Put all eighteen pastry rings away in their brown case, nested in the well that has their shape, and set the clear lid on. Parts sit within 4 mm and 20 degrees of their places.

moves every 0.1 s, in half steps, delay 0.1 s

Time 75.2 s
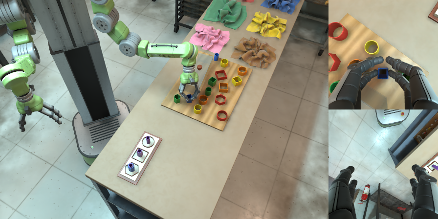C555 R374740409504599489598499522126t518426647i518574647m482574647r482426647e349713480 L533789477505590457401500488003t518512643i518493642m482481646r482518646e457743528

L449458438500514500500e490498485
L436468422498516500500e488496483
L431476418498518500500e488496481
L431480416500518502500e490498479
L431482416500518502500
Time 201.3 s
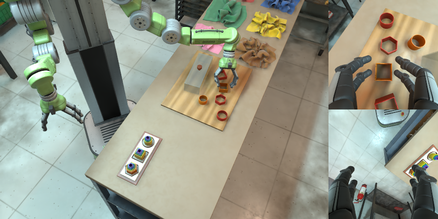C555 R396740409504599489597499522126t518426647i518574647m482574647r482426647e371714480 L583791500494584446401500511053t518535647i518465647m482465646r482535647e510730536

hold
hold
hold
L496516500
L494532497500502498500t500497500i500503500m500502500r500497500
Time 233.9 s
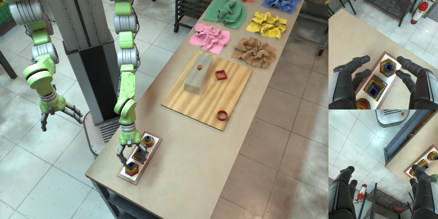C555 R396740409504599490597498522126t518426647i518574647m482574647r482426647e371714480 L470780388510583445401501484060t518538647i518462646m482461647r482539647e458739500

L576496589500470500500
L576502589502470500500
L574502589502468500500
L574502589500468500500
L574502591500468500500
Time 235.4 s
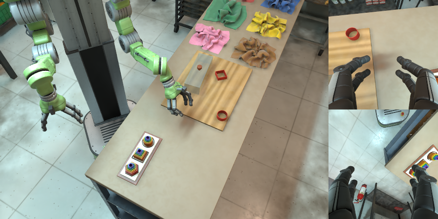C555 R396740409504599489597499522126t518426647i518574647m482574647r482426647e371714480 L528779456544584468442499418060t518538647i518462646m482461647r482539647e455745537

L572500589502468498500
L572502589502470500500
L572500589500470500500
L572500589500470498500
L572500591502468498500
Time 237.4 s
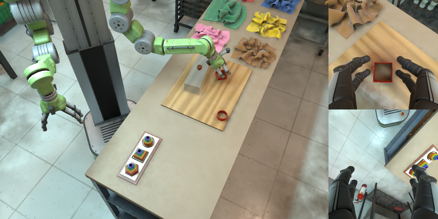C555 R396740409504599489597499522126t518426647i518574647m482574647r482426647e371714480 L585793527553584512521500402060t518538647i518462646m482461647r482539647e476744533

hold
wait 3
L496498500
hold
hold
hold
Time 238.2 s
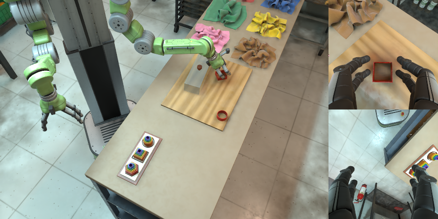C555 R396740409504599489597499522126t518426647i518574647m482574647r482426647e371714480 L585793527554584512521500402060t518538647i518462646m482461647r482539647e475745533

L498514502
L498528504t500497500i500503500m500503500r500497500
L498526504t500492500i500508500m500508500r500492500
L500512502t500488500i500512500m500512500r500488500
Lt500496500i500503500m500504500r500496500
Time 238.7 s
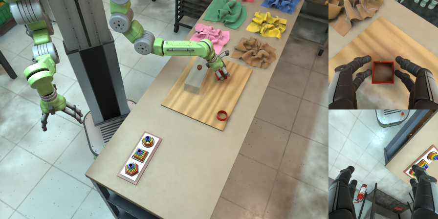C555 R396740409504599489597499522126t518426647i518574647m482574647r482426647e371714480 L585797527554584512521500402046t518531647i518469646m482467647r482534647e475745533

Lt500498499i500504499m500505499r500495499
Lt500497498i500507498m500511497r500490497
Lt500494498i500510498m500514497r500486497
Li500508498m500513497
hold
hold
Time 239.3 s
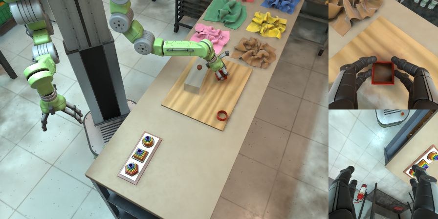C555 R396740409504599489597499522126t518426647i518574647m482574647r482426647e371714480 L585798527554584512521500402028t518524645i518480644m482468646r482533646e475745533

hold
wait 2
L498474502
L496446500500502500500
L491418491500506500500e500496498
L478412479500512502500
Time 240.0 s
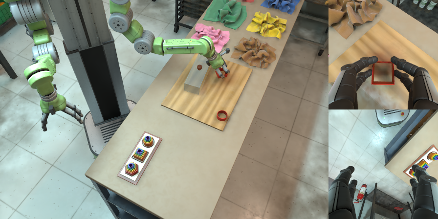C555 R396740409504599489597499522126t518426647i518574647m482574647r482426647e371714480 L584788526554584511519500402028t518524645i518480644m482468646r482533646e475744533

L461426457500522500500
L445450437500532500500
L432474426500538500500
L429488419500540500500
L427498417500542502500
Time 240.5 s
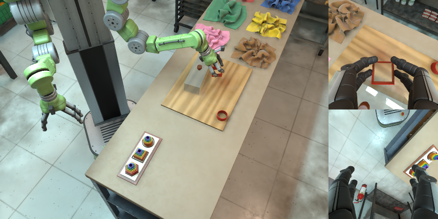C555 R396740409504599489597499522126t518426647i518574647m482574647r482426647e371714480 L571777510555584496493501400028t518524645i518480644m482468646r482533646e465745534

L429498417500542502500
L427500419498542502500
L427500419498542500500
L427500417498544500500
L427500417500544500500
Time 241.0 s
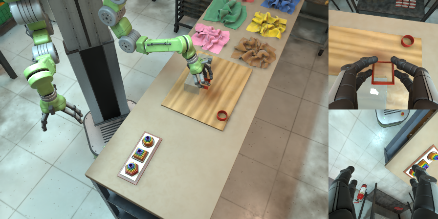C555 R396740409504599489597499522126t518426647i518574647m482574647r482426647e371714480 L552777489550584477457501410028t518524645i518480644m482468646r482533646e455745537

L427500419500542502500
L427500419498542502500
L427500419498542502500e497506506
L427500419498544500500
L427500419500544500500
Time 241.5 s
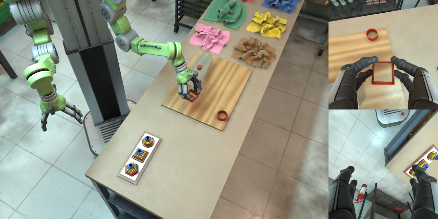C555 R396740409504599489597499522126t518426647i518574647m482574647r482426647e371714480 L534777467538584461427501431027t518524645i518480644m482468646r482533646e453745539

L427498419500542502500
L427498419498542502500
L425500419498544502500
L425500419500544502500
L427498419500542502500
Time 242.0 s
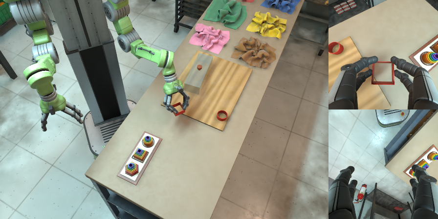C555 R396740409504599489597499522126t518426647i518574647m482574647r482426647e371714480 L515777446521584450407501462027t518524645i518480644m482468646r482533646e456745536

L426500421498542502500
L424500421498542500500
L424498421498542500500
L426498421500542502500
L426498421500542502500
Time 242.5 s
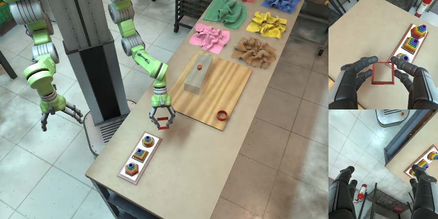C555 R396740409504599489597499522126t518426647i518574647m482574647r482426647e371714480 L495777425502584446400501498027t518524645i518480644m482468646r482533646e461744526

L426498421500542502500
L426500421498542502500
L426500423498542502500
L431504430498540500500
L439508437500534500500
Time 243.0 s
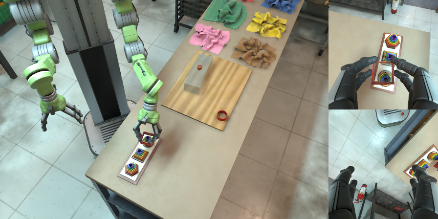C555 R396740409504599489597499522126t518426647i518574647m482574647r482426647e371714480 L476777405482584449406500534027t518524645i518480644m482468646r482533646e464740509

L455516455500526500500
L473522473500516502500
L487518488
L496508498498502500500
hold
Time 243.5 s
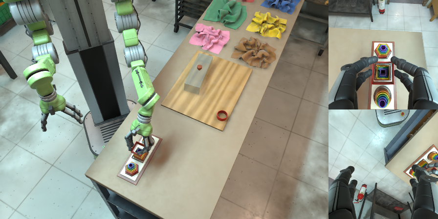C555 R396740409504599489597499522126t518426647i518574647m482574647r482426647e371714480 L470782398475584452411500546027t518524645i518480644m482468646r482533646e465738502

hold
hold
hold
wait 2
L502500502
hold
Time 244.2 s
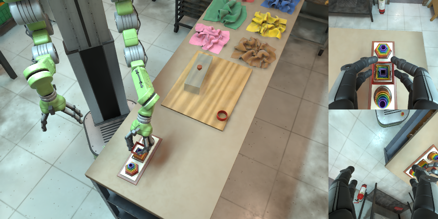C555 R396740409504599489597499522126t518426647i518574647m482574647r482426647e371714480 L470782398475584452411500546027t518524645i518480644m482468646r482533646e465739502

hold
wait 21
L500514504498500502500
L501528506498498504500
L501530506
L500520502
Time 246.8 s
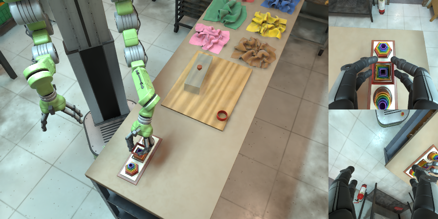C555 R396740409504599489597499522126t518426647i518574647m482574647r482426647e371714480 L470786398474583451411499545027t518524645i518480644m482468646r482533646e465740503

L500516502
L500518502
L500520502
L500522502
L500522502
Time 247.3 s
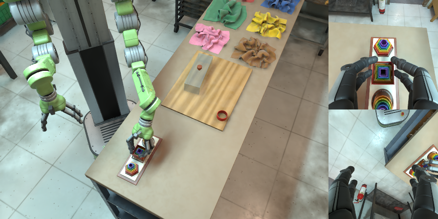C555 R396740409504599489597499522126t518426647i518574647m482574647r482426647e371714480 L470791398474583451411499545027t518524645i518480644m482468646r482533646e465741504

L500520502
L498516502
L498512502r500487497
Lt500504500i500495501m500508498r500492498
Lt500510502i500487503m500500499r500499500
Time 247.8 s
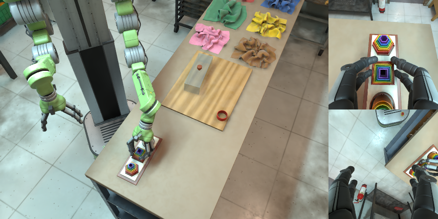C555 R396740409504599489597499522126t518426647i518574647m482574647r482426647e371714480 L470796398474583451411499545028t518524645i518480644m482468646r482533646e465741503

Lt500513502i500483503m500495500r500505500
Lt500511502i500486502m500494501r500506501
Lr500506500
Lt500502500r500503500
hold
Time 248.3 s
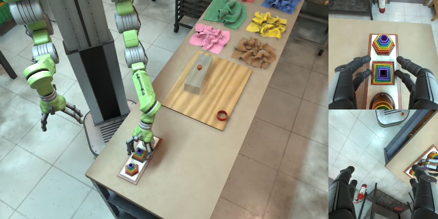C555 R396740409504599489597499522126t518426647i518574647m482574647r482426647e371714480 L470796398474583451411499545060t518538647i518463647m482462647r482539647e465741504

Lr500499500
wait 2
L502474504
L506450505e502500500
L523432513500496500500
L543432525500492500500
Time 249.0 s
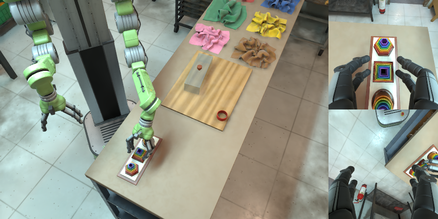C555 R396740409504599489597499522126t518426647i518574647m482574647r482426647e371714480 L472788399475583450410499544060t518538647i518462647m482461647r482539647e465741504

L570450538500488500500
L591474549500484500500
L603494554502482500500
L604504556502482500500
L606510556500482500500
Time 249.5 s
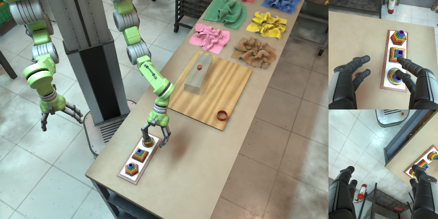C555 R396740409504599489597499522126t518426647i518574647m482574647r482426647e371714480 L495781411482583448405499532060t518538647i518462647m482461647r482539647e470741511

L604510556500482498500
L604510556500480498500
L602510556502480498500
L602510556502482498500
L604508556500482498500
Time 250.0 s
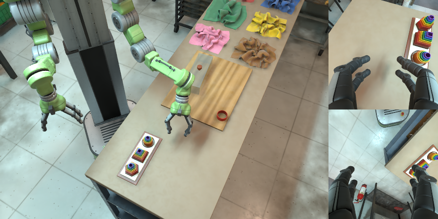C555 R396740409504599489597499522126t518426647i518574647m482574647r482426647e371714480 L522784425491583446401499516060t518538647i518462647m482461647r482539647e476741515

L604510556500480498500
L605508554500480498500
L604508556502480498500
L604508556502482498500e546494501
L602508556500482498500
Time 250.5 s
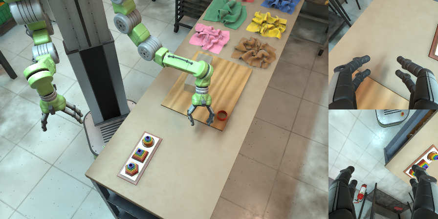C555 R396740409504599489597499522126t518426647i518574647m482574647r482426647e371714480 L550787439500584445400499499060t518538647i518462647m482461647r482539647e486740517

L601508554500482498500
L595510551500482498500
L585512546500484498500
L562516535500488498500
L540516523502492498500
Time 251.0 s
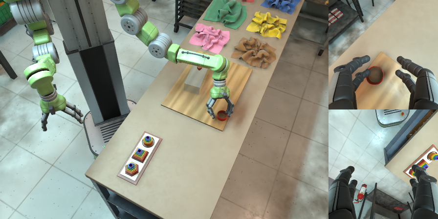C555 R396740409504599489597499522126t518426647i518574647m482574647r482426647e371714480 L573790451508583446401500485060t518538647i518462647m482461647r482538647e498735518

L517512512
L504506504
L496502502500498500500
hold
hold
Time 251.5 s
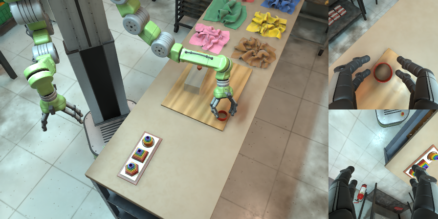C555 R396740409504599489597499522126t518426647i518574647m482574647r482426647e371714480 L575793453509584446401500483060t518538647i518462647m482461647r482539647e499735518

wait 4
L496496500
hold
hold
hold
L498514502
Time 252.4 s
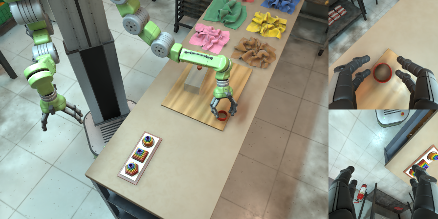C555 R396740409504599489597499522126t518426647i518574647m482574647r482426647e371714480 L575793453509584446401500483060t518538647i518462647m482461647r482539647e499735518

L498528502t500497500i500503500m500503500r500497500
L498524502t500492500i500509500m500509500r500492500
L498512500t500488500i500512500m500512500r500488500
Lt500499500i500502500m500502500r500498500
Lt500498499i500505498m500506498r500494498
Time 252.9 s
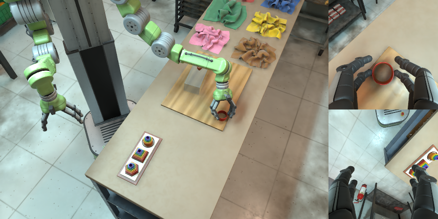C555 R396740409504599489597499522126t518426647i518574647m482574647r482426647e371714480 L576797452509584446401500483043t518529647i518471647m482467647r482533647e500735517

Lt500496498i500508497m500512497r500489497
Lt500492498i500511497m500514497r500486497
L498498502
Lm500513497
Li500501500
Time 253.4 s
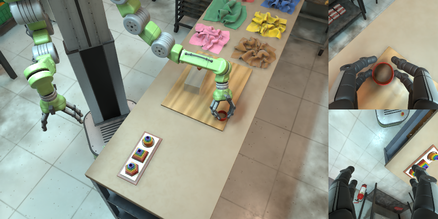C555 R396740409504599489597499522126t518426647i518574647m482574647r482426647e371714480 L575797453509584446401500483028t518524645i518480644m482468647r482532646e500735517

hold
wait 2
L490480497500502498500
L477464493500504498500
L448458482500508500500
L421464471500512502500
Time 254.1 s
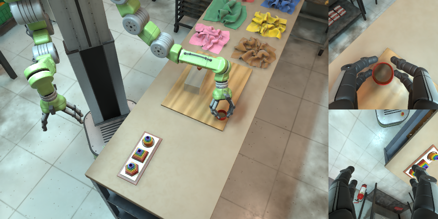C555 R396740409504599489597499522126t518426647i518574647m482574647r482426647e371714480 L573793452509584447401501485027t518523645i518480644m482468646r482532646e496737518

L403472465500514500500
L398478462498516500500
L398484462498516502500
L398484462500518502500
L398486462500518500500
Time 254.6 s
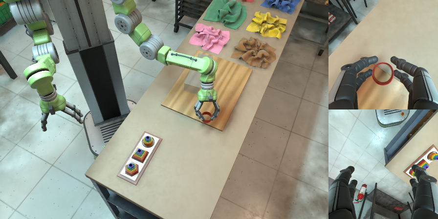C555 R396740409504599489597499522126t518426647i518574647m482574647r482426647e371714480 L548787442502584445400500497027t518523645i518480644m482468646r482532646e482741519

L398486462500516500500e457516503
L398486462500516502500
L398484462500518502500
L398486462500518502500
L398486462498516502500
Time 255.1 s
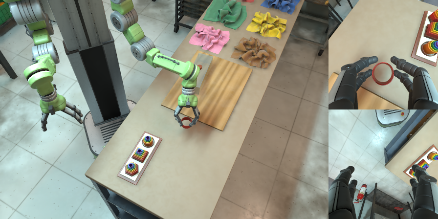C555 R396740409504599489597499522126t518426647i518574647m482574647r482426647e371714480 L522783432494584446401501512027t518523645i518480644m482468646r482532646e471743520

L398484462498516502500
L397486464500516500500
L399486464500516500500
L402486463500516502500
L407490465500516502500
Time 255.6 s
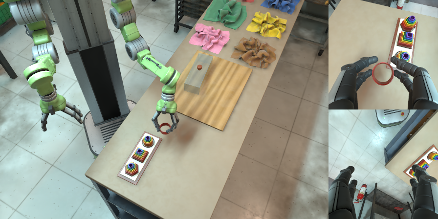C555 R396740409504599489597499522126t518426647i518574647m482574647r482426647e371714480 L495780422487584448403501526027t518523645i518480644m482468646r482532646e465743520

L417496470498514502500
L438504479498510502500
L459512487500508502500
L480512496
L494508501
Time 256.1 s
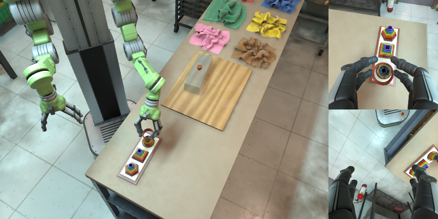C555 R396740409504599489597499522126t518426647i518574647m482574647r482426647e371714480 L479781416481584449406500535027t518523645i518480644m482468646r482532646e463743518

L500502502
hold
hold
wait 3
L502500502
hold
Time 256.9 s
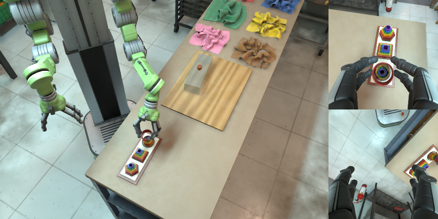C555 R396740409504599489597499522126t518426647i518574647m482574647r482426647e371714480 L479782416481584449406500535027t518523645i518480644m482468646r482532646e463743518

hold
hold
hold
hold
hold
hold
L500498502
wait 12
L500514502498500500500
L498528502
L500530502
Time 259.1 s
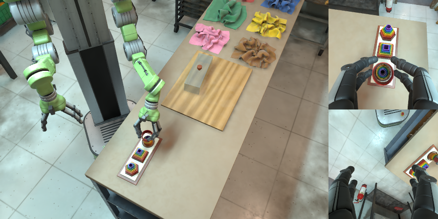C555 R396740409504599489597499522126t518426647i518574647m482574647r482426647e371714480 L479785416481583449406500535027t518523645i518480644m482468646r482532646e463744519

L500520502
L500518502
L498518502
L500520502
L500522502
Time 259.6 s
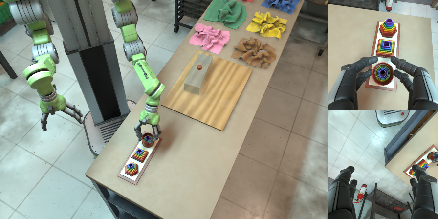C555 R396740409504599489597499522126t518426647i518574647m482574647r482426647e371714480 L479791416481583448406500535027t518523645i518480644m482468646r482532646e462745519

L500522502
L500518502
L500516502
L500512502
L498508502t500504501i500496501m500508499r500491499
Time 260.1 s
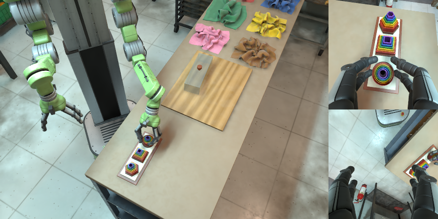C555 R396740409504599489597499522126t518426647i518574647m482574647r482426647e371714480 L479795416481584449406500535027t518523645i518480644m482468646r482532646e462746520

Lt500510502i500487503m500500499r500499500
Lt500514501i500482502m500494500r500505500
Lt500511501m500494500r500506500
L500498502m500495500r500506500
Li500496500m500498500r500503500
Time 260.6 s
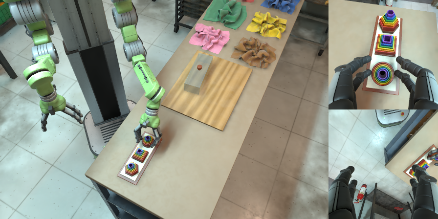C555 R396740409504599489597499522126t518426647i518574647m482574647r482426647e371714480 L479796416481583448406500535059t518538647i518463646m482462646r482538646e462746520

hold
hold
hold
L502476504
L507454513t500497500i500503500m500503500r500497500
L520442534498496500500t500491500i500508500m500508500r500492500
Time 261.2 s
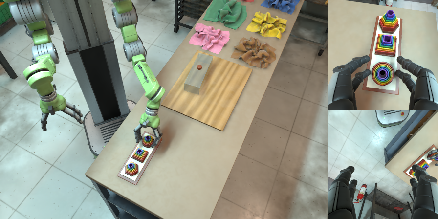C555 R396740409504599490597499522126t518426647i518574647m482574647r482426647e371714480 L479793416481583448406500535061t518538647i518462646m482461646r482539646e462745520

L538444559500492500500t500488500i500512500m500512500r500488500e494504536
L551458580500490500500t500498500i500502500m500502500r500498500e491506545
L558472591500488500500t500495499i500508499m500508499r500492499e486504549
L562486596502488500500t500497500i500503500m500503500r500496500
L564490596502488500500i500504500m500504500
